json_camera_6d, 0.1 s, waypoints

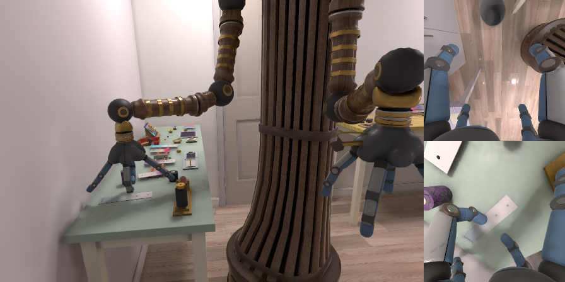R -291 170 926, 5 96 27, 20 26 -94, 49, tips 0 -34 164, 146 0 158, 0 34 163, -143 0 160. L 365 139 553, 4 96 27, -74 -16 65, 195, tips 0 110 179, 110 0 179, 0 -110 179, -110 0 179. Base. Camera 445, -4 -96 -27
{"right": {"position": [-0.291, 0.170, 0.926], "rotation": [0.977, -0.104, 0.184, 0.205, 0.259, -0.944], "gripper": 0.049, "thumb": [0.000, -0.034, 0.164], "index": [0.146, 0.000, 0.158], "middle": [0.000, 0.034, 0.163], "ring": [-0.143, 0.000, 0.160]}, "left": {"position": [0.365, 0.139, 0.553], "rotation": [-0.672, 0.230, -0.704, -0.740, -0.156, 0.655], "gripper": 0.195, "thumb": [0.000, 0.110, 0.179], "index": [0.110, 0.000, 0.179], "middle": [0.000, -0.110, 0.179], "ring": [-0.110, 0.000, 0.179]}, "base": [0.000, 0.000, 0.000]}

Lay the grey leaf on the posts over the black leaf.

{"right": {"position": [-0.292, 0.192, 0.935], "rotation": [0.980, -0.092, 0.179, 0.197, 0.258, -0.946], "gripper": 0.050, "thumb": [0.000, -0.034, 0.164], "index": [0.146, 0.000, 0.158], "middle": [0.000, 0.034, 0.163], "ring": [-0.146, 0.000, 0.157]}, "left": {"position": [0.365, 0.139, 0.552], "rotation": [-0.672, 0.229, -0.704, -0.740, -0.155, 0.655], "gripper": 0.195, "thumb": [0.000, 0.110, 0.179], "index": [0.110, 0.000, 0.179], "middle": [0.000, -0.110, 0.179], "ring": [-0.110, 0.000, 0.179]}, "base": [0.000, 0.000, 0.000]}
